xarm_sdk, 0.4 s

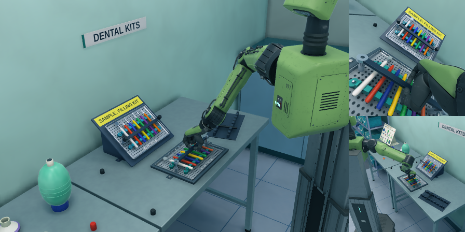R 262 -478 50, 2 2 -100, 63 -77 0, 3, tips 18 33 106, 18 59 108, 7 44 66, -10 37 59. Base. Camera 664 829 917, -21 -87 -45, -97 26 -4
arm.set_servo_cartesian([261.8, -478.3, 49.9, -179.8, -1.4, 39.4])
arm.set_gripper_position(26)
arm.move_thumb(17.6, 33.4, 106.3)
arm.move_index(18.2, 58.7, 107.8)
arm.move_middle(6.6, 44.0, 65.6)
arm.move_ring(-9.9, 37.5, 58.5)
base.move(0.0, 0.0, 0.0)

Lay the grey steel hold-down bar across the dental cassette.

arm.set_servo_cartesian([262.5, -477.6, 48.4, -179.9, -1.3, 39.3])
arm.set_gripper_position(0)
arm.move_thumb(18.9, 41.7, 102.2)
arm.move_index(19.8, 50.5, 103.4)
arm.move_middle(6.6, 44.1, 65.9)
arm.move_ring(-9.9, 37.4, 59.0)
base.move(0.1, 0.0, 0.0)
